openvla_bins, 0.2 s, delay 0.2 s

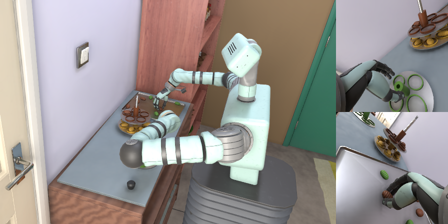R -43 -25 1867, -12 86 49, -87 15 -48, 17, tips 13 23 105, 18 53 106, 3 53 106. L -101 146 1450, -9 78 62, 96 22 -14, 45, tips 13 -10 104, 18 -68 105, 3 -68 105. Base. Camera 948, 12 -86 -50

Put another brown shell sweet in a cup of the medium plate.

130 116 121 128 128 128 3 128 130 128 128 126 128 128 127 128 128 128 128 128 128 128 143 128 128 128 128 128 128 128 128 128 128 128 128
